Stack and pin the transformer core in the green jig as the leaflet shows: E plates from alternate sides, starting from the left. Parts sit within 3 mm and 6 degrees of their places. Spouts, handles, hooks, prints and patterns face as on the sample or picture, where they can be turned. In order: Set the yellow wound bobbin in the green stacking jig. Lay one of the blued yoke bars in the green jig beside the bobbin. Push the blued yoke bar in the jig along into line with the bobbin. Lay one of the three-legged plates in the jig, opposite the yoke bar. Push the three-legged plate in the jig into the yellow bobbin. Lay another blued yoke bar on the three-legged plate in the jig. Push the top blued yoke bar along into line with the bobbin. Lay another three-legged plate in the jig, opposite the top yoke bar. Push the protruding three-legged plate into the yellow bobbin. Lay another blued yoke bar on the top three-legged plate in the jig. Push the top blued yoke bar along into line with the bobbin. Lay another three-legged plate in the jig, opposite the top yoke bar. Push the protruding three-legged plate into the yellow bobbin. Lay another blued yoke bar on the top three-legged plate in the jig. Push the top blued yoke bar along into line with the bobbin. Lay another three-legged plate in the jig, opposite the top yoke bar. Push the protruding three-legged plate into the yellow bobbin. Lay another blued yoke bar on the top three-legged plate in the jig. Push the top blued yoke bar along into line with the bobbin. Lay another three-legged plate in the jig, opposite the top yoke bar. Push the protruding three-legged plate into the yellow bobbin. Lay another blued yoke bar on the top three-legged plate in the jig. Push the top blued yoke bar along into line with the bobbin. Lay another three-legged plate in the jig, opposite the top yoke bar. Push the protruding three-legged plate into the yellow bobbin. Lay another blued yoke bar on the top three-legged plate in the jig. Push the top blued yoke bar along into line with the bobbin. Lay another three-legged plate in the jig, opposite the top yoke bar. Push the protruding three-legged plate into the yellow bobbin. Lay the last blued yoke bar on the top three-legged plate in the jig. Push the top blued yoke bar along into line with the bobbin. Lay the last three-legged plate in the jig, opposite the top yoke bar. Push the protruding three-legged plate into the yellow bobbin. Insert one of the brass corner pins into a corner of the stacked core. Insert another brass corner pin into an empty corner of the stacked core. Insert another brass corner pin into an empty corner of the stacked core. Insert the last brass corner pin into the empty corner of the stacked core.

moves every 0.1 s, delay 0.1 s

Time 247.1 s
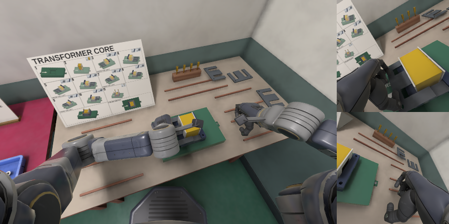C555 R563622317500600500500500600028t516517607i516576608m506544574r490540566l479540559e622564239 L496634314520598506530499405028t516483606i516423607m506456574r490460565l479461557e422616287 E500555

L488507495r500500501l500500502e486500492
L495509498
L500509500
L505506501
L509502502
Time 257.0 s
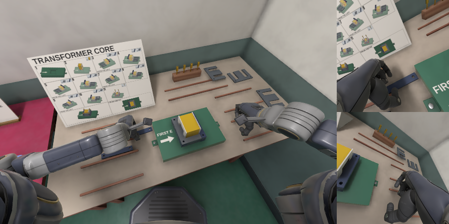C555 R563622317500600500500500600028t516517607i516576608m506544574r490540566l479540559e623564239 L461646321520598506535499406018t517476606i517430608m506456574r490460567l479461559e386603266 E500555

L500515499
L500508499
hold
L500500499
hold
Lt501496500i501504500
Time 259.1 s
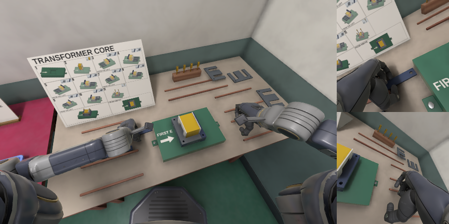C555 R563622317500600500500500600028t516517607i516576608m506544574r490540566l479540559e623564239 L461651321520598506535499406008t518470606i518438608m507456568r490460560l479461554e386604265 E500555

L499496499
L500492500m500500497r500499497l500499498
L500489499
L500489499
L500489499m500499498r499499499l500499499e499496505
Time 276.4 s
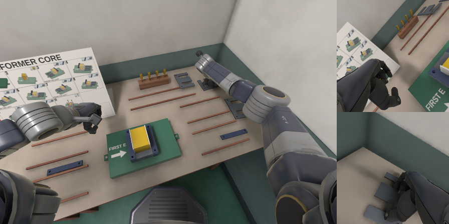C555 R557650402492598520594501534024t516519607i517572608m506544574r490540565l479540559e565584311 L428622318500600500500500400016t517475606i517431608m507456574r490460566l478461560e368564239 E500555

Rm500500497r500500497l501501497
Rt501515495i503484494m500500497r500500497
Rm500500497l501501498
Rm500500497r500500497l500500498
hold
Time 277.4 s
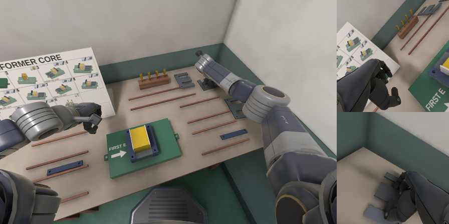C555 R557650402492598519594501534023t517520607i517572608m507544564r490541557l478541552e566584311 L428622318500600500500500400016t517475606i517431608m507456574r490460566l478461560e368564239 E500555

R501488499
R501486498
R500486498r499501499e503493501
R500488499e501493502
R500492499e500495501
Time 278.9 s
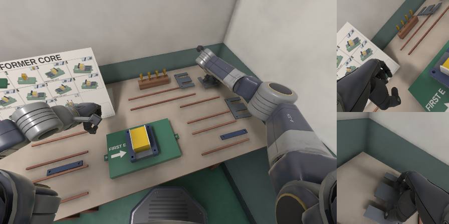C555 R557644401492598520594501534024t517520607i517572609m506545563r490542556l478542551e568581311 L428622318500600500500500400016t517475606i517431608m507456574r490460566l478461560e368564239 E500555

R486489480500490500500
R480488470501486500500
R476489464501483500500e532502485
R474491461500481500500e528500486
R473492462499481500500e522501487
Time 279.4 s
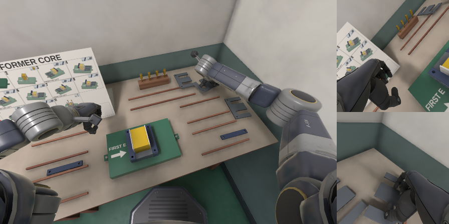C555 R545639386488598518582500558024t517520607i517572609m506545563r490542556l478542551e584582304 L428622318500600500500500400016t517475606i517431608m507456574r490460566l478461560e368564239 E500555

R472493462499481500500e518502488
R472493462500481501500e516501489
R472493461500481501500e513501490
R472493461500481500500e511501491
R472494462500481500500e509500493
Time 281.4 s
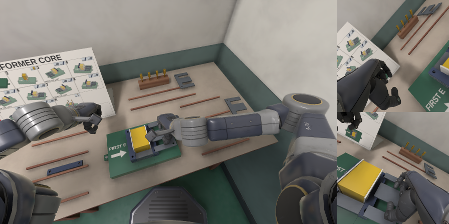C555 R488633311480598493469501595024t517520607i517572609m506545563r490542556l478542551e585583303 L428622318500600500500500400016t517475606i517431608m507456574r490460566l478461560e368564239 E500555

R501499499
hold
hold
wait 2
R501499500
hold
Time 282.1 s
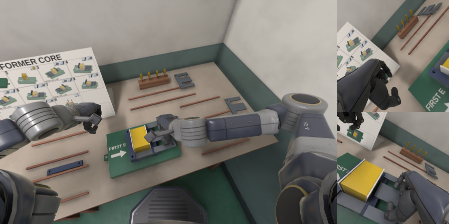C555 R488633312479598493469501595024t517520607i517572609m506545563r490542556l478542551e585583303 L428622318500600500500500400016t517475606i517431608m507456574r490460566l478461560e368564239 E500555

hold
hold
R500498499500499501500
R498499499500499502500
R497499499500500503500
R497499499500500502500
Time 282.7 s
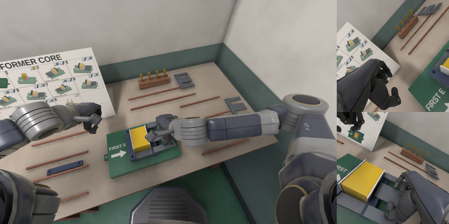C555 R487633312477597492468500595024t517520607i517572609m506545563r490542556l478542551e586584302 L428622318500600500500500400016t517475606i517431608m507456574r490460566l478461560e368564239 E500555

R498499498
R498499498
R498498498
R498498498
R497498498
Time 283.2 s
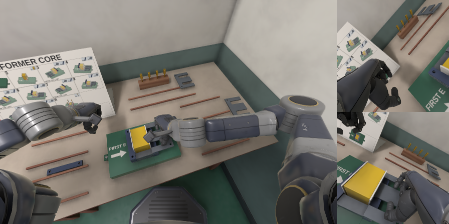C555 R486633311477597492468500595024t517520607i517572609m506545563r490542556l478542551e584585303 L428622318500600500500500400016t517475606i517431608m507456574r490460566l478461560e368564239 E500555

R496499498
R495499497
R495498497
R495498497
R496499497
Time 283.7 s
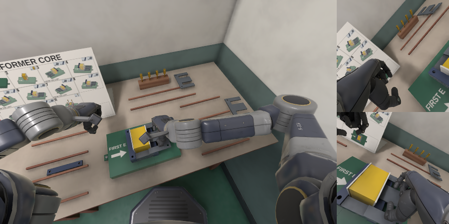C555 R483633310477597492468500595024t517520607i517572609m506545563r490542556l478542551e581586304 L428622318500600500500500400016t517475606i517431608m507456574r490460566l478461560e368564239 E500555

R496499497
R495498497
R495499498
R496499497e494497504
R497499497
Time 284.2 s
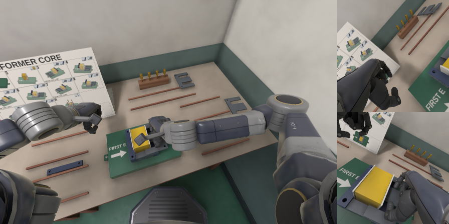C555 R480633309477597492468500595024t517520607i517572609m506545563r490542556l478542551e578586306 L428622318500600500500500400016t517475606i517431608m507456574r490460566l478461560e368564239 E500555

R499500498
R500500499
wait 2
R501501499t500510497i501489496
Rt500502499i500497499
Rt500499500i500501500
R501500499t499497500i500503500
Rt498496500i500504500
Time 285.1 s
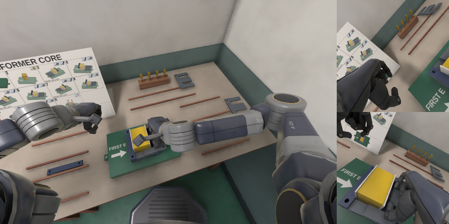C555 R479634309477597492468500595025t516519607i517573609m506545563r490542556l478542551e577586306 L428622318500600500500500400016t517475606i517431608m507456574r490460566l478461560e368564239 E500555

R500498499t500498500i500504500m500499504r500498502l500499502
R500495499i499502499m500498507r500498506l500499503
R503493499m500498507l501497504
R512496502501500498500t500501499m500500506l501499505
R522499505502499496500m500501504r500500502
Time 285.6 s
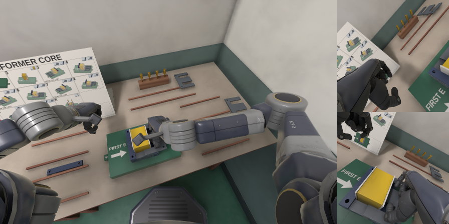C555 R481632309478597493468500595028t516517607i516577608m507543571r490540562l479539556e578585306 L428622318500600500500500400016t517475606i517431608m507456574r490460566l478461560e368564239 E500555

R527501507m500501503r500500502l500501503
R526501507500500499500r500500502l500500502e527492487
R519504505r500500502e520493490
R511507502r500500502
R505509501l501500501
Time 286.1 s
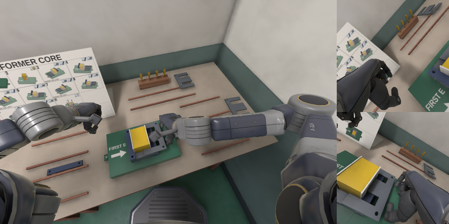C555 R492634313480598493468500595028t516518606i516577608m506544574r490540565l478539559e589582301 L428622318500600500500500400016t517475606i517431608m507456574r490460566l478461560e368564239 E500555

R501509500
R495506498r500500501
R491502496
R487500494
R485499494
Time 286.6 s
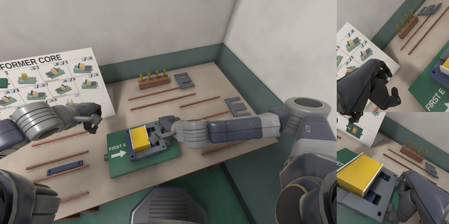C555 R489637312480598493468500595028t516518606i516577608m506544574r490540566l479539560e586585302 L428622318500600500500500400016t517475606i517431608m507456574r490460566l478461560e368564239 E500555

R485499494
R488500494e485501508
R491499496
R495499498
R498499498
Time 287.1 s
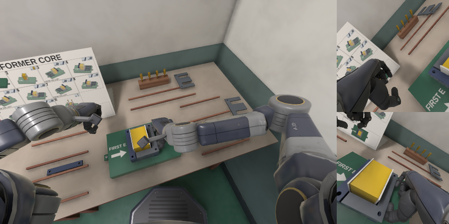C555 R483637310481598493468500595028t516518606i516577608m506544574r490540566l479539560e579586305 L428622318500600500500500400016t517475606i517431608m507456574r490460566l478461560e368564239 E500555

hold
hold
R500500499
R499500498
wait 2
Rt501499500i500499499
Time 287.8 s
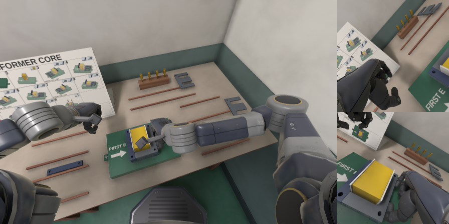C555 R482637310480598493468500595028t516518606i516576607m506544574r490540566l479539560e578587305 L428622318500600500500500400016t517475606i517431608m507456574r490460566l478461560e368564239 E500555

hold
R502499500t501503500i500496500
R509498501501501500500t501505500i501495500
R519497502501503500500
R532497504502505501500i500496500e531495484
R542498505503507501500e540492477
R549500505503508500500t500501500e544491469
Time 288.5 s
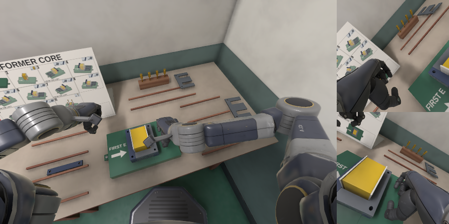C555 R493636311479598497473498596020t517522606i517570607m506544574r490540566l479539560e591585298 L428622318500600500500500400016t517475606i517431608m507456574r490460566l478461560e368564239 E500555

R551502506503509500500t500500499i501497500e545490463
R551503506503509501500t500506498i501492497m500500498r500500498l500500498e543488457
R550503505503509501500t500501500i500499500m500500501r501500500l500500499e539486454
R551504505503510500500t500501501i499503501r500500501l500499500e534484452
R551505506503510500500r500500501l500500501e527484451
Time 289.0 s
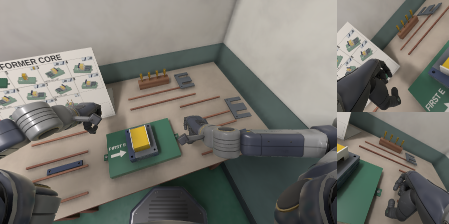C555 R519637315478597506490492599014t517526606i518566606m507544574r490540565l479539559e613578275 L428622318500600500500500400016t517475606i517431608m507456574r490460566l478461560e368564239 E500555

R550505506504509500500e523483450
R549506505503509500500
R544507504503509500500
R538508504503508499500
R529508503502506499500
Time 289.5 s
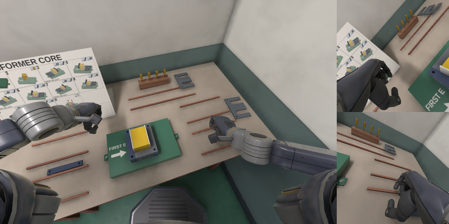C555 R545641319480597515507486599016t517525606i517569608m506544575r490540566l479539560e621572249 L428622318500600500500500400016t517475606i517431608m507456574r490460566l478461560e368564240 E500555

R521508502501504500500
R511506501
hold
hold
hold
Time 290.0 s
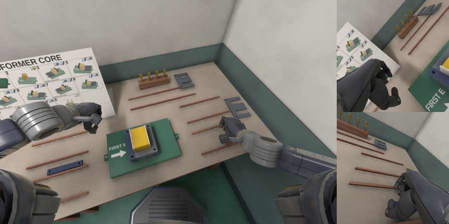C555 R552644320481597518511484598016t517525606i517569608m506544575r490540566l479539560e622572244 L428622318500600500500500400016t517475606i517431608m507456574r490460566l478461560e368564240 E500555

hold
hold
R499499499
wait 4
Re498513488
Re495523480
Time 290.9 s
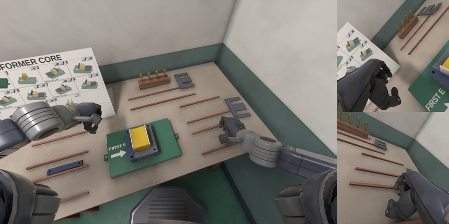C555 R552644320481597517511484598016t517525606i517569608m506544575r490540566l479539560e621575242 L428622318500600500500500400016t517475606i517431608m507456574r490460566l478461560e368564240 E500555

Re493525479
R502496499500500499500e495515485 L499499498500502500500t499506501i499494500
R505488499498499497500e502493499 L495498495499509499500t498513507i498485508
R509478499496498495500e508469513 L492498491498514498500t498516514i498480518
R512470498494496493500e510448520 L490499489497517498500t501515515i499486515
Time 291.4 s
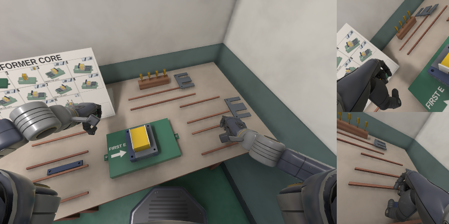C555 R554640320484597515510486599016t517525606i517569608m506544575r490540566l479539560e621575239 L426621317501600499491499400031t516484611i515420614m507456574r490460566l478461560e368560234 E500555

R514467497493495492500 L489501489497518498500t501508510
R513467497494496492500 L488503490498519498500t501504504
R512471497494497493500 L489504490498519499500
R510478497495497494500 L490504489497519499500t499501500
R507485498496497495500 L490505489497519499500
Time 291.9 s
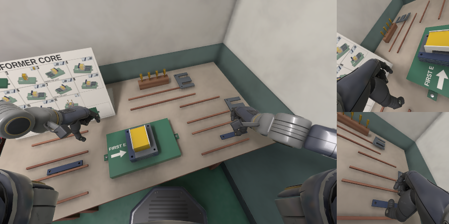C555 R562624318497600503502497600016t517525606i517569608m506544575r490540566l479539560e621545245 L421623311502600493458495409047t516496624i515410626m507456574r490460566l478461560e370555225 E500555

L490505489497519499500t499501500
L490505489497520499500
R501500499 L490505489497520500500
L490506489496519501500
L490506489496519501500
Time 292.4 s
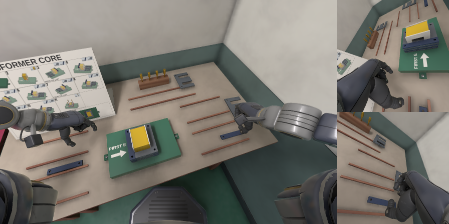C555 R563622318500600500500500600016t517525606i517569608m506544575r490540566l479539560e620541245 L415626306500599487429491430048t515497624i515410626m507456574r490460566l478461560e370562224 E500555

L490507490497519500500e498504509
L490507490497519501500
L490507489497519502500
L491507488497518501500
L491508489497518501500
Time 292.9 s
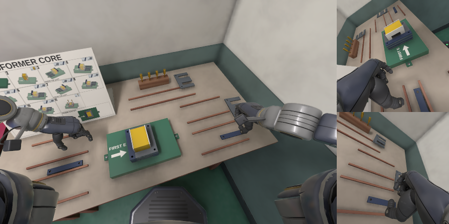C555 R563622318500600500500500600016t517525606i517569608m506544575r490540566l479539560e621541245 L409630300493598482409486460048t515497624i515410626m507456574r490460566l478461560e369564229 E500555

L490508489497519502500e498498514
L490508489497519503500e498496514
L490509489497519503500e498497511
L491510489497518502500e499501512
L492512490497516502500e499502510
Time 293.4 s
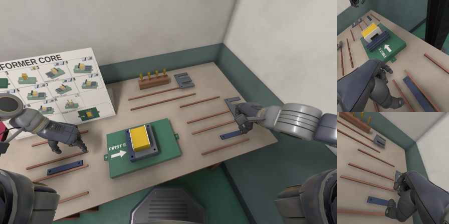C555 R563622318500600500500500600016t517525606i517569608m506544575r490540566l479539560e621541245 L403635294482597481402481495048t515497624i515410626m507456574r490460566l478461560e368564235 E500555

L494511492498512502500e499500507
L497506495499506501500
hold
hold
hold
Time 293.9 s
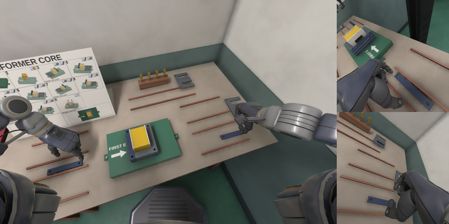C555 R563622318500600500500500600016t517525606i517569608m506544575r490540566l479539560e621541245 L401638292478596481403480510048t515497624i515410626m507456574r490460566l478461560e368564237 E500555

hold
R501500499
L501499500
R501500499
R501500499
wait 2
L500506499501500500500
L501513499
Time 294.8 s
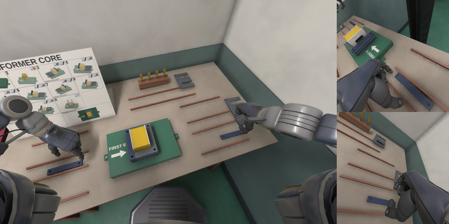C555 R563622317500600500500500600016t517525606i517569608m506544575r490540566l479539560e621541245 L401638292478596481403479510048t515497624i515410626m507456574r490460566l478461560e368565237 E500555

L501514499
L500511499
L497506498
L493502497
L485500495
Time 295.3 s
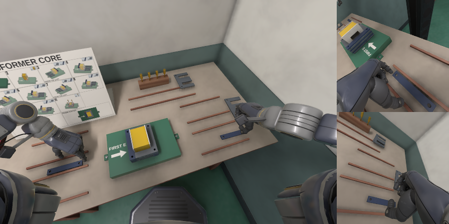C555 R563622317500600500500500600016t517525606i517569608m506544575r490540566l479539560e621541244 L400644292478596482403479510048t515497624i515410626m507456574r490460566l478461560e368568236 E500555

L477499493
L475500492e500494492
Re501504499 L476500493
L475499493
L474500492
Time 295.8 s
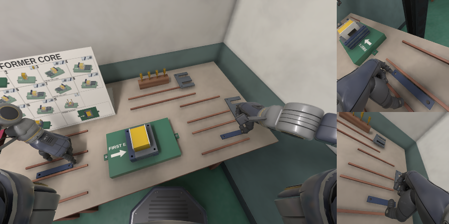C555 R563621318500600500500500600016t517525606i517569608m506544575r490540566l479539560e621541244 L388644288478596482403480510049t515497624i515409625m507456574r490460566l478461560e369565232 E500555

L474500492
L473500492
L474500492
L474500493
L475500493e500497500
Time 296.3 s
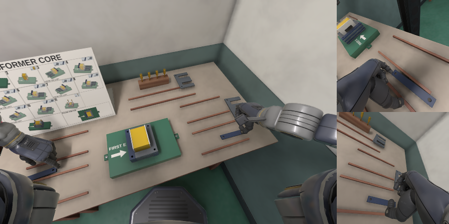C555 R563622318500600500500500600016t517525606i517569608m506544575r490540566l479539560e621542244 L374644285479596482402480509049t515497624i515409625m507456574r490460566l478461560e369566229 E500555

L476500493e500496500
L475500492e499498503
L475500492e499498503
L484499495i501502500e499499503
L496497499
